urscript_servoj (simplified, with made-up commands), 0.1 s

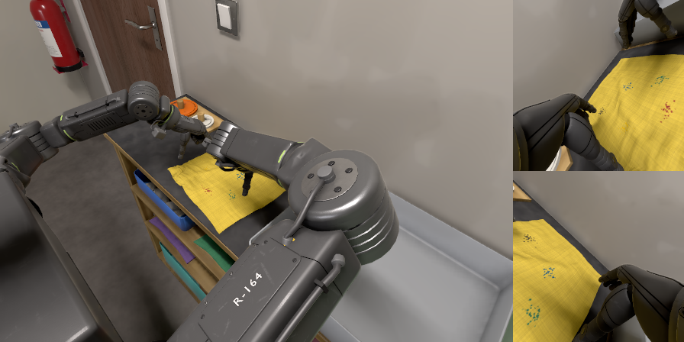R joints 111 5 -115 95 -111 66 -82, 531 67 875, 0 0 -100, 100 1 0, 81, tips 13 -10 103, 18 89 104, 3 90 105, -11 90 102, -24 88 86. L joints 33 63 -26 117 63 -71 18, 505 280 862, 3 -3 -100, -94 35 -4, 61, tips 13 11 103, 13 -89 104, 5 -36 62, -9 -34 56, -18 -32 50. Torso joints 601. Base. Camera 154 -286 1402, 52 50 -69, 71 -71 1
right: servoj([1.9299, 0.0897, -2.0036, 1.6587, -1.9321, 1.1598, -1.4390])
right: rq_move(0)
right: set_thumb([0.013, -0.010, 0.103])
right: set_index([0.018, 0.089, 0.104])
right: set_middle([0.003, 0.090, 0.105])
right: set_ring([-0.011, 0.090, 0.102])
right: set_little([-0.024, 0.088, 0.086])
left: servoj([0.5794, 1.1083, -0.4544, 2.0462, 1.1043, -1.2311, 0.3129])
left: rq_move(62)
left: set_thumb([0.013, 0.011, 0.103])
left: set_index([0.013, -0.089, 0.104])
left: set_middle([0.005, -0.036, 0.062])
left: set_ring([-0.009, -0.034, 0.056])
left: set_little([-0.018, -0.032, 0.050])
set_torso([0.601])
set_base([0.000, 0.000, 0.0000])

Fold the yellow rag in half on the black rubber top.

right: servoj([1.8963, 0.0582, -2.0201, 1.6359, -1.9641, 1.1495, -1.4104])
left: servoj([0.7137, 1.0105, -0.5988, 1.9997, 0.9161, -1.3308, 0.5312])
left: rq_move(60)
left: set_index([0.013, -0.089, 0.103])
left: set_middle([0.005, -0.037, 0.062])
left: set_little([-0.017, -0.032, 0.049])
